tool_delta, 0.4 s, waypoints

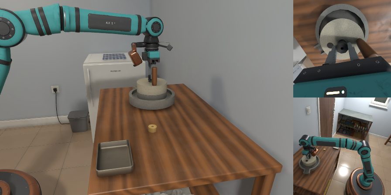R 23 247 923, 0 100 0, 24 0 -97, 34. Camera 1185, 0 37 93, 100 1 0

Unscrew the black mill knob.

R500501500500500500512
